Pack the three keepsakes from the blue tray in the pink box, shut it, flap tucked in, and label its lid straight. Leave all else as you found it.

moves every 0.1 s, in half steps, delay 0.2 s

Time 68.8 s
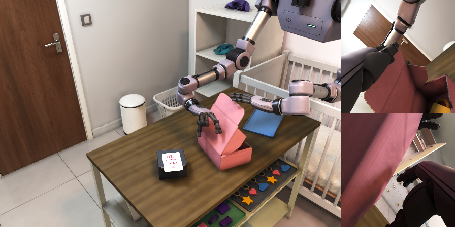C531 R532677501511576436565446447096t515490623i526604625m505604625r489540566l473538559e574621576 L573657505451583525558553438029t555396574i530357597m505347602r480355598l456378585e677635517

hold
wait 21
L500502500
L502512501
R500502500 L503524503
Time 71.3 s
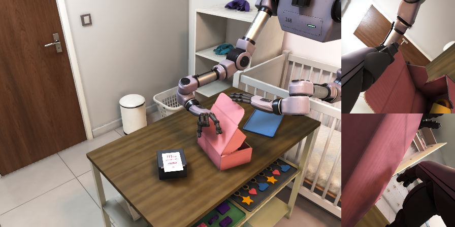C531 R533677501510576436565446447096t515490623i526604625m505604625r489540566l473538559e575621576 L573657505451583525558553438029t555396574i530357597m505347602r480355598l456378585e677635516

R502508501 L512538505500500503500
R502514501 L519546508
R506524502 L530546511499500504500
R509532505 L535548514496500507500m500501502
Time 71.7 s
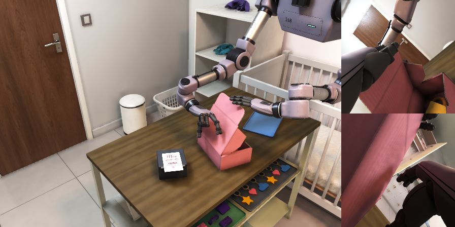C531 R533678501511576436565446447096t515490623i526604625m505604625r489540566l473538559e574621576 L574662505450583526557554438029t555396574i530357597m505347602r480355598l456378585e679634516

R513534506 L535554514492498509500m500502503r500501501
R515532507 L531558513493498512500m500503504r500502502
R513522506500500500500 L519554508492500516500m500506507r500503503
R510512503 L504548501489500522500m500506507r500503504
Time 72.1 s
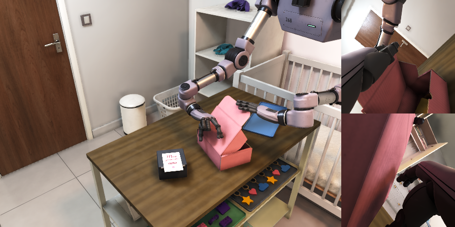C531 R535684502511576436565446447096t515490623i526604625m505604625r489540566l473538559e572620575 L581672508444580524553556437031t555396574i530357597m505342597r480353594l456378585e688632516

R507508504 L494544498488498527500m500506507r500503504
R506504502 L489544494488498527500m500506508
R506502502 L488546493489498520500m500507508
Rt503499500 L488548493493496512500m500508509r501504505
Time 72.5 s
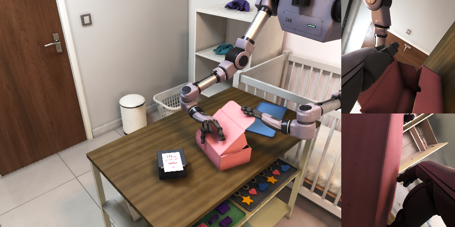C531 R537688503511576436565446447096t514490623i526604625m505604625r489540566l473538559e573620576 L583681509430569519542561433031t555396574i530357597m505343598r480353595l456378585e692631513

Rt505501501 L493546496m500510511l500501501
Rt507502501 L494548498r501505506
Rt508504502 L493546496503496487500
Rt509505502 L493540496505496481500m500510511r501505506
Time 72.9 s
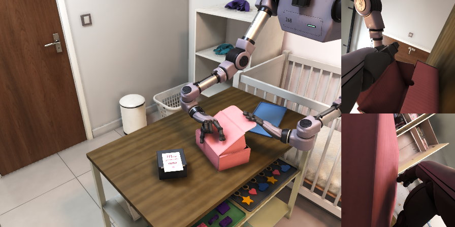C531 R537688503510576436566446447096t510487622i526603625m505604625r489540566l473538559e574621576 L582689509421559516533562429031t555396574i530357597m505343597r480353595l456377585e690632508

Rt508505502 L493530496507496479500m500510511r501505505
Rt508505501 L496522499509496476500
L502512501511496470500
Rt506504501 L506502502512496466500m500505504
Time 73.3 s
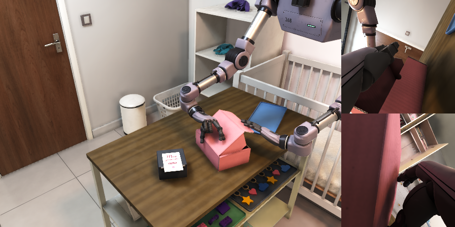C531 R537687503511576435565446447096t514488623i526605625m505604625r489540566l473538559e573621576 L583698509426565517537561430028t555396574i530357597m505349605r480356598l456378586e686634507

R507506501502498501500i500498500 L506500502512496466500m500503502r500503502
R507506501503496503500 L502504501510496469500m500496495r500501501
R509506502505498504500 L498506499509498476500m500491492
R509508502505498504500i500496501 L498504499507500482500r500498499
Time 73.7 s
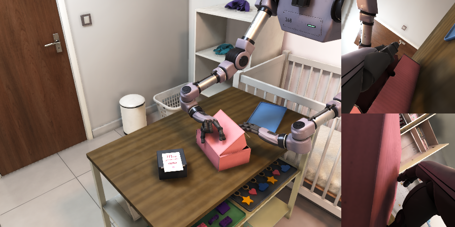C531 R537687503511576436566446448096t516490623i526605624m505604625r489540566l473538559e573621575 L584700509440577522550557435025t555396574i530357597m505356611r480358600l456377584e685634510

R509508502 L498502499m500496495r500497497
Rt503503501i499494502 L496500499502498494500m500498498
Ri499492502 Lm500499498r500498498
Rt502503500i499490503 Ll500502502
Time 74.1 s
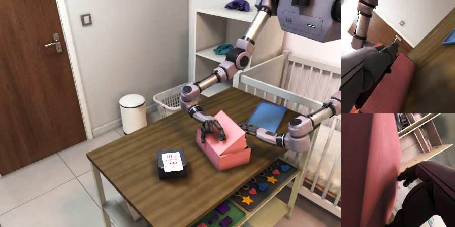C531 R537688503510577437568449448096t517490623i526606624m505604625r489540566l473538559e574621575 L585701509449582525557554438029t555396574i530357597m505347603r480357600l456377584e684634511

Ri499488503
Rt501504500i499486503 Lm500501500
Rt501504501i498485504 L496500499501500496500m500501500
L493500499502500494500m500497496l500501502
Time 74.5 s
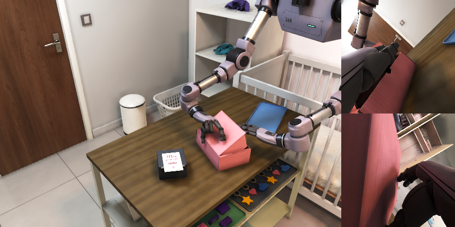C531 R537688503510577437568449448096t517491623i526604624m505604625r489540566l473538559e574621575 L585701509450583525557554438028t555396574i530357597m505349605r480355598l456378585e684634511

R505508504503498503500i499487503 L493504499504498493500
R506510502505496507500 L496508499503498490500l500501501
R509510502508494509500 L500512500505500488500l500501501
R509512502508494512500 L503516503506500489500l500499499
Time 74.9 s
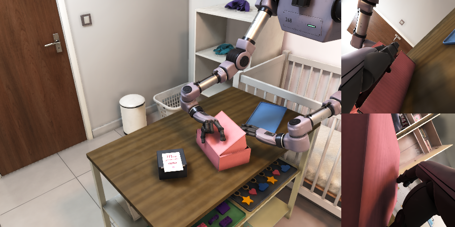C531 R538688503511577437569449448096t516490623i525601626m505604625r489540566l473538559e574621575 L585701509451584526558553438027t555396574i530357597m505351607r480355598l456378586e683634512

R509512502511492512500 L507516504505498491500l500500499
R509512502514492511500 L509512505502498491500l500500499
R512514502515492513500t501504501 L512508505502500491500l500500499
R510514503515494513500 L519504508
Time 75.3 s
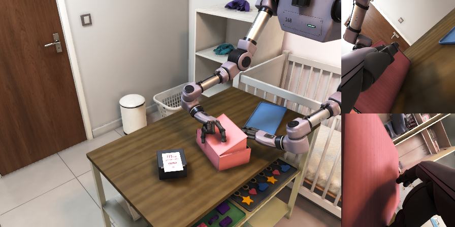C531 R538689503508581442574456450096t516491623i525600626m505604625r489540566l473538559e576621573 L587705510457586528561551440028t555396574i530357597m505350606r480355598l456379587e682634511

R509514502514494509500 L535492514503498497500
R509512502511496506500 L544476518503498497500
R506508502509496505500t501503501 L527456512501500496500l499498498
R506508502507498504500 L501444496498504493500
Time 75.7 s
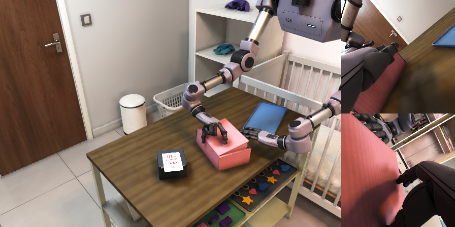C531 R539690503505586449579465450095t515491623i525598626m505604625r489540566l473538559e579621570 L592706512460587529564549441028t555396574i530357597m505350606r480355598l456380587e685633513

L464452471495510488500
R503504503 L440468450491514482500
R497496503 L434486445488514483500
R492486504t502503500 L446504453490512484500
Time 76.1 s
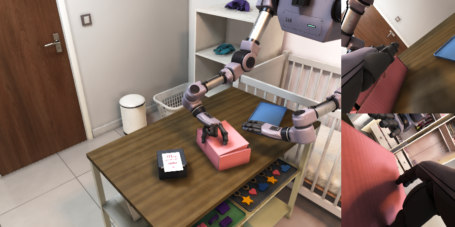C531 R540691503504588453580469449095t514491623i525597627m505604625r489540566l473538559e580621569 L592696510466589529564545438028t555396574i530357597m505350606r480355598l456378585e687633515

R481466505502500501500t502502500 L468524473493506489500
R471450510t501499500i501508498 L488538490
R474452535t499497500i501513497 L500538500
R477460559t499496500i501512497 L503530500
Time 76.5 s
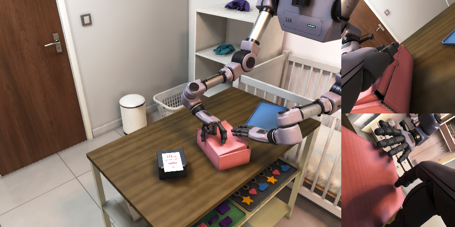C531 R537687503504588454581470449088t516494623i524590628m505604625r489540566l473538559e580621569 L581696501478594525563533430028t555396574i530357597m505350606r480355598l456378585e671636508

R479468576t499497500 L502526501m500498497
R481472580 L499522502m500498497
R487478569i500501500 L499516502m500498497
R491484549 L500512500498500499500m500498497
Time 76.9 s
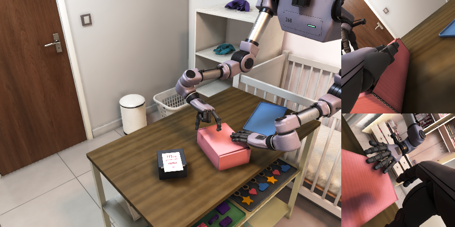C531 R532677515503589454581470449096t516490623i526603625m505604625r489540566l473538559e580625577 L581703500478594525563533430029t555396574i530357597m505348604r480355598l456378585e669637507

R494492526 Lm500499497
Lm500499497
Lm500499496
L499502502
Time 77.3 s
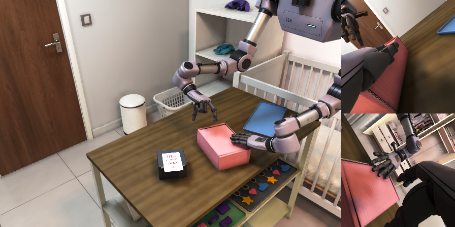C531 R530674526504589454581470449096t516489624i526604625m505604625r489540566l473538559e580627586 L581706500478594525563534430029t555396574i530357597m505347602r480355598l456378585e668637506

R503500500t499505501i500496501m500497500 L499500502m500501498
R513500503498502496500t499508501i499493501m500494500 L500492500m500500499
R531498507496504492500t500511500i499490500m500491500 L500484500m500500501
R558496514493508486500t500511500i499489500m500490500 L500472500m500499501
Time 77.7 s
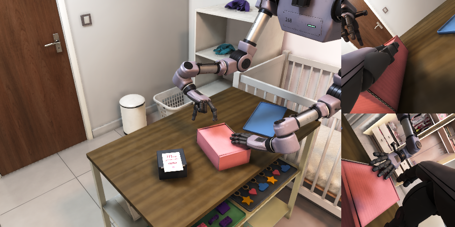C531 R530674526504589454581470449096t515490624i526603625m505604625r489540566l473538559e580627586 L581706500478594525563533430030t555396574i530357597m505346599r480355597l456378585e668637506

R580494519490510484500t500511500i499490500m500489501 L504462501m500500502
R596494522488512480500t500510500i499490500m500489500 L516460503500502500500m500501502
R600494523487512479500t500511500i499490500m500489500 L529464506500504500500
R600494523487514479500t500511500i499490500m500489500 L556474507501506498500
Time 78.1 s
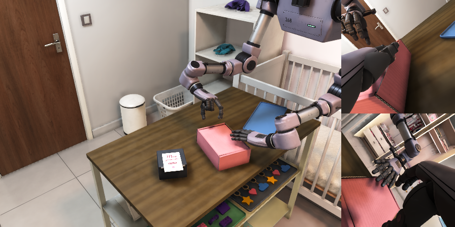C531 R541672529509586449575461447072t515504624i524590626m505592625r489540566l473538559e591633593 L581700500478595524563533429030t555396574i530357597m505345600r480355598l456378585e670636508

R602494524486514476500t500510500i499490500m500489500 L580480509501510498500
R602494521486512476500t500509500i499489500m500489500 L598488513501512498500
R600492523487512479500t500508500i499494500m500495500 L602490511501512498500
R600494523487514479500t500503500i500496500m500495500 L605490511501510498500
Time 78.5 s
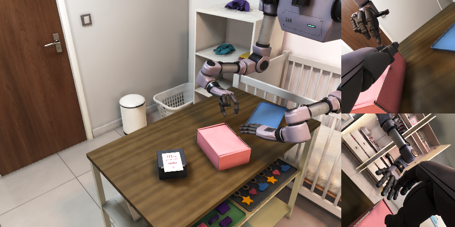C531 R564671533516578440561444444046t515517625i523577626m505578625r489540566l473538559e611637605 L593693502480595526560532427029t555396574i530357597m505347602r480355598l456378585e682635508

R602494524488514477500t500499500m500499500 L606490512500510497500
R600494523487512479500t500503499i500496499m500496499 L601490513500512497500
R599492522487512479500t500501500i500499500m500499500 L588492513501510498500
R602492521487514479500t500504499i500498499m500498499 L566494508501508498500
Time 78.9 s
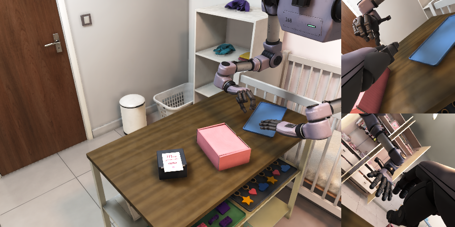C531 R586669538522569431545430444033t515523625i523570626m505571625r489540566l473538559e632634617 L616691505483595527554532422029t555396574i530357597m505347602r480355598l456378585e702627505

R599494522487514479500t500500501i500501500m500500501 L540496505
R593494522487512479500i500501500 L516498503500502500500
R584494520490510481500t500499500 L504500501
R561496514493506486500
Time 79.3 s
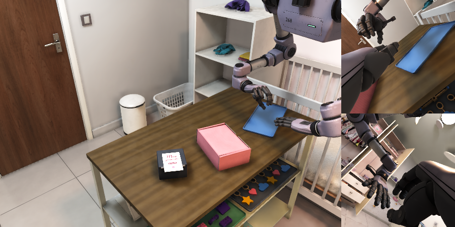C531 R608667543525558423527419448029t515525624i522568625m505569625r489540566l473538559e652626625 L631689507486595528549532419029t555396574i530357597m505347602r480355598l456378585e715619501

R538498508494504492500
R516500503
hold
hold
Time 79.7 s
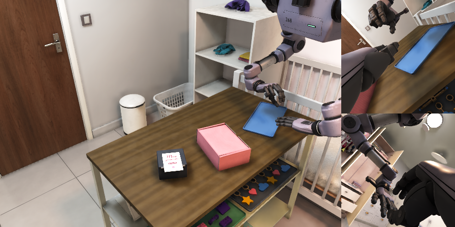C531 R623665546525550417515414452030t515524624i522569625m505569626r489540566l473538559e662619629 L632689507486595528549532419029t555396574i530357597m505347602r480355598l456378585e715619501

hold
B502497504
B506494510
B509490517
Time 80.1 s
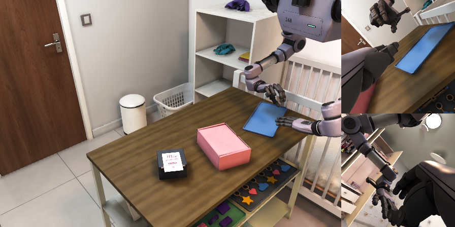C531 R623665546525550417515413452030t515524624i522569625m505569626r489540566l473538559e662619629 L632689507486595528549532419029t555396574i530357597m505347602r480355598l456378585e715619501

B513486524
B517482531
B520478536
B524475542
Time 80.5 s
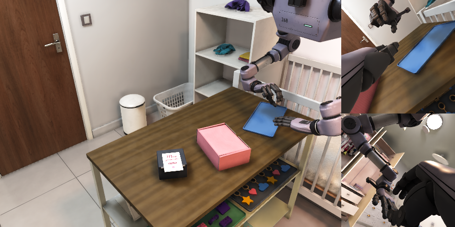C531 R619665547530550419517413453030t515524624i522569625m505569626r489540566l473538559e654619631 L629689508484595528553532421029t555396574i530357597m505347602r480355598l456378585e713619506

B527472548
B530469553
B532467558
B536464564
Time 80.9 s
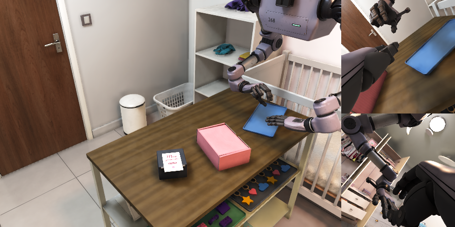C531 R606665548540550423523413456030t515524624i522569625m505569626r489540566l473538559e630619637 L622689511481595525563532429029t555396574i530357597m505347602r480355598l456378585e705619520

B539461568
B541459572
B542458573
B544456577
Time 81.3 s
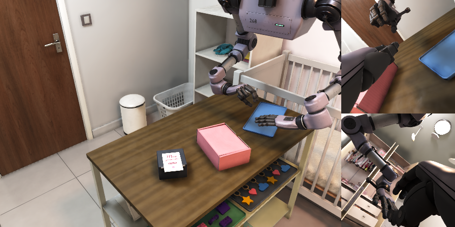C531 R588665547554550432531413461030t515524624i522569625m505569626r489540566l473538559e594619639 L610689514476595521575532442029t555396574i530357597m505347602r480355598l456378585e690619539

B545456579
B546455580
B549453584
B549453584
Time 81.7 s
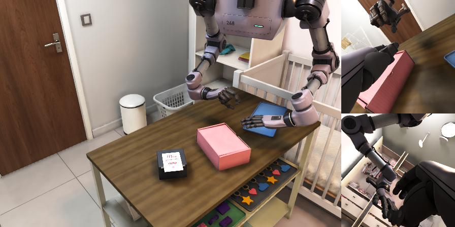C531 R565665541568550447540413469030t515524624i522569625m505569626r489540566l473538559e551619632 L595689514472595515587532461029t555396574i530357597m505347602r480355598l456378585e667619557

B549453584
B547454582
B547454582
B546455579
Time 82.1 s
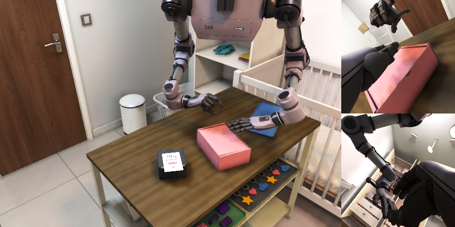C531 R544665529579550466546413481030t515524624i522569625m505569626r489540566l473538559e507619613 L579689510469595508594532485029t555396574i530357597m505347602r480355598l456378585e638619570

B545456578
B543457576
B542459573
B539462568
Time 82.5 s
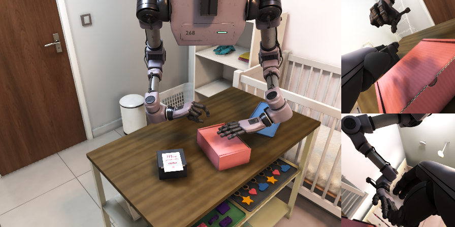C531 R527665512585550486549413492030t515524624i522569625m505569626r489540566l473538559e470619584 L565689503468595500594532508029t555396574i530357597m505347602r480355598l456378585e608619575

B536463565
B534465561
B531468556
B528471549
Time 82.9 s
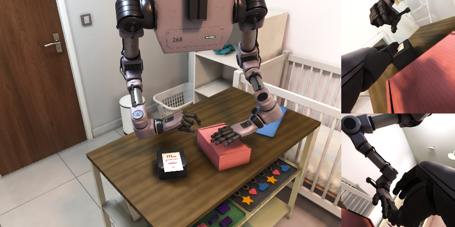C531 R516665495587550505550413503030t515524624i522569625m505569626r489540566l473538559e445619553 L556689494469595493591532528029t555396574i530357597m505347602r480355598l456378585e582619574

B525474544
B520478537
B517482532
B514485525
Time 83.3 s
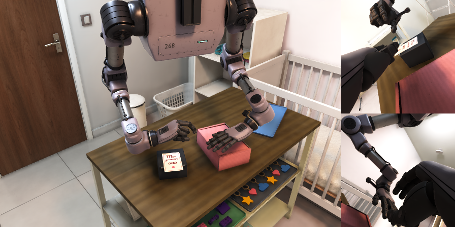C531 R510665481585550518549413511030t515524624i522569625m505569626r489540566l473538559e431619527 L549689486470595488585532542029t555396574i530357597m505347602r480355598l456378585e563619569

B510489518
B506493512
B503497506
hold
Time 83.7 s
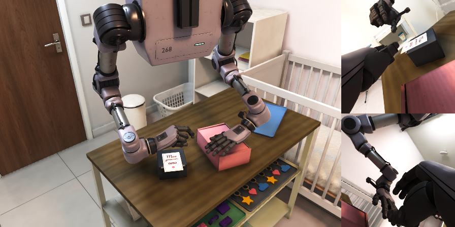C531 R508665473583550525548413515030t515524624i522569625m505569626r489540566l473538559e425619513 L547689481472595486582532549029t555396574i530357597m505347602r480355598l456378585e554619565

hold
hold
hold
hold
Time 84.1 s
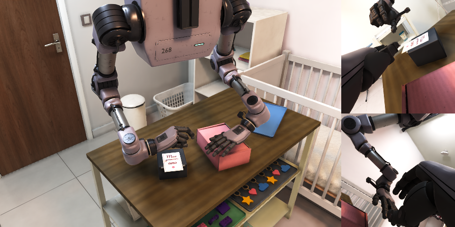C531 R508665473583550526548413515030t515524624i522569625m505569626r489540566l473538559e425619512 L547689481472595486581532549029t555396574i530357597m505347602r480355598l456378585e553619565

R487504494
R470508486
R443514474
R424522466
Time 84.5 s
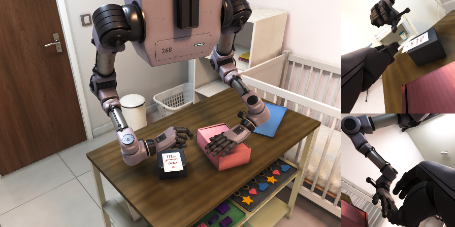C531 R506666472583550526548413515030t515524624i522569625m505569626r489540566l473538559e423619511 L547689481472595486581531549029t555396574i530357597m505347602r480355598l456378585e553619565

R411526460
R407526459
R411524460
R418522464
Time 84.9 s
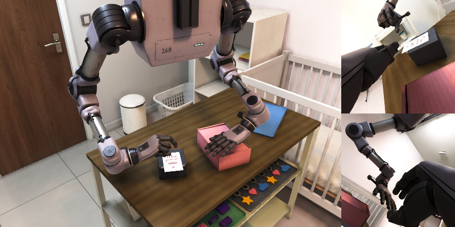C531 R489671464583550526548413515030t515524624i522569625m505569626r489540566l473538559e406617498 L547689481472595486581532549029t555396574i530357597m505347602r480355598l456378585e553619565

R441516475
R463512485
R484506494
hold
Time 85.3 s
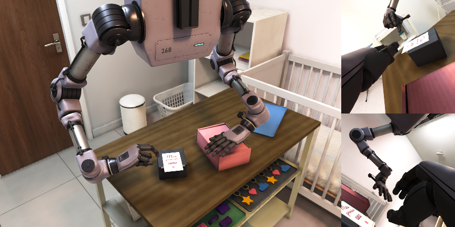C531 R473675457583550526548413515030t515524624i522569625m505569626r489540566l473538559e394614485 L547689481472595486581532549029t555396574i530357597m505347602r480355598l456378585e553619565

hold
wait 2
R503516500
R506534502
R513556503
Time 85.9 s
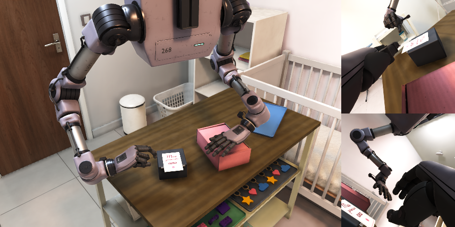C531 R471675457583550526548413515030t515524624i522569625m505569626r489540566l473538559e394613483 L547689481472595486581532549029t555396574i530357597m505347602r480355598l456378585e553619565

R516572506
R526568509
R535550511
R540530512
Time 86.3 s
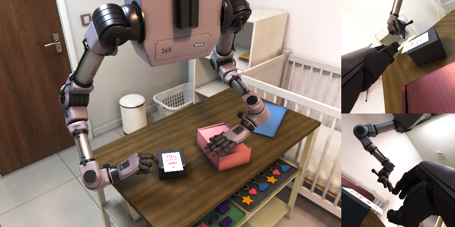C531 R474687457583550526547413515030t515524624i522569625m505569626r489540566l473538559e404621483 L547689481472595486581531549029t555396574i530357597m505347602r480355598l456378585e553619565

R544512513
R540502512
R532500511
R522500508
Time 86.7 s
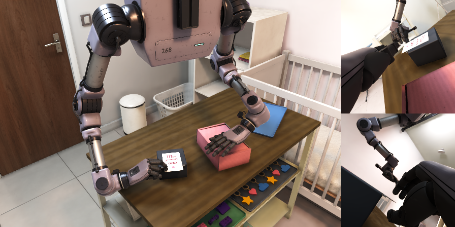C531 R482694460583550526547413515030t515524624i522569625m505569626r489540566l473538559e414627483 L547689481472595486581531549029t555396574i530357597m505347602r480355598l456378585e553619565

R513500503
R506500502
hold
R500498500
